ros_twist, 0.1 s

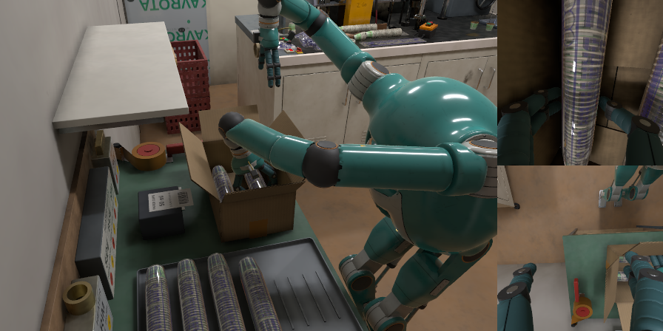R 354 -383 283, 0 -2 -100, 0 100 -2, 126, tips 0 -75 146, 12 74 147, -12 74 147. L 454 -112 35, -31 1 -95, 95 0 -31, 55, tips 0 36 146, 12 -35 147, -12 -35 147. Base. Camera 700 753 727, -20 -81 -56, -97 24 0

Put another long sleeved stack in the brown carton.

right_twist: {linear: {x: 0.000, y: 0.000, z: 0.000}, angular: {x: 0.00, y: 0.00, z: 0.00}}
right_gripper: {position: 0.126}
right_thumb: {thumb_x: 0.000, thumb_y: 0.000, thumb_z: 0.000}
right_index: {index_x: 0.000, index_y: 0.000, index_z: 0.000}
right_middle: {middle_x: 0.000, middle_y: 0.000, middle_z: 0.000}
left_twist: {linear: {x: 0.022, y: 0.000, z: 0.060}, angular: {x: 0.00, y: 0.00, z: 0.00}}
left_gripper: {position: 0.056}
left_thumb: {thumb_x: 0.000, thumb_y: 0.000, thumb_z: 0.000}
left_index: {index_x: 0.000, index_y: 0.000, index_z: 0.000}
left_middle: {middle_x: 0.000, middle_y: 0.000, middle_z: 0.000}
cmd_vel: {linear: {x: 0.000, y: 0.000}, angular: {z: 0.00}}
